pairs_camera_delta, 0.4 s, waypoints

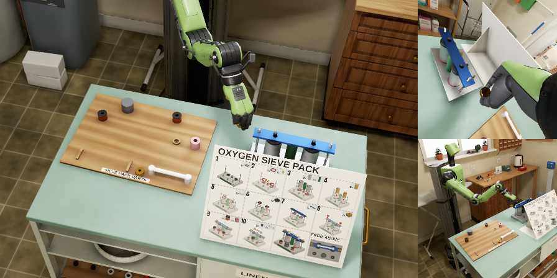R 99 -51 1755, -5 63 78, 38 73 -57, 14, tips 16 27 124, 15 66 125, 7 45 63, -10 43 56. Base. Camera 1500, 4 -63 -78

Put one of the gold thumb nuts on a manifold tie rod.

position x=+58 y=+3 z=-3 rotation rx=+0.1 ry=-4.5 rz=-5.6 grip=-14 thumb thumb_x=+0 thumb_y=+11 thumb_z=-3 index index_x=+2 index_y=-11 index_z=-3 middle middle_x=+0 middle_y=+0 middle_z=+0 ring ring_x=+0 ring_y=+0 ring_z=+0 | base forward=+0 left=+0 turn_left=+0.0
